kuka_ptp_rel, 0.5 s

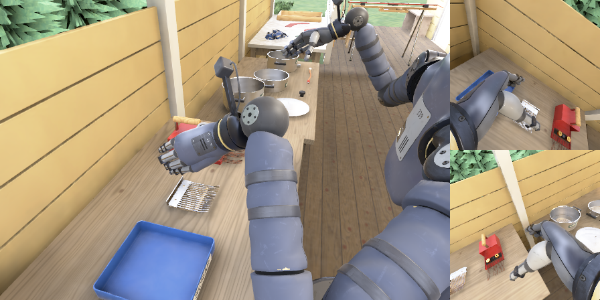R joints 7 56 38 122 72 -87 66, 456 -406 335, 42 63 -65, 82 -57 -3, 96, tips 15 -12 123, 21 106 124, 4 106 125, -13 107 122, -28 104 102. L joints 44 51 -23 131 43 -89 121, 537 212 304, 52 -66 -54, -65 -72 24, 96, tips 15 12 123, 21 -106 124, 4 -106 125, -13 -107 122, -28 -104 102. Torso joints 737. Base. Camera 256 630 628, 35 -74 -57, -91 -42 0

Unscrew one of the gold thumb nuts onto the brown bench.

R: PTP_REL {A1 -1.08, A2 -0.98, A3 3.41, A4 1.76, A5 0.90, A6 -1.79, A7 -0.16}
L: PTP_REL {A1 -0.46, A2 1.08, A3 1.20, A4 2.58, A5 0.73, A6 -0.95, A7 1.17}
SET_base({forward 96.4, left 0.0, turn_left 0.01})
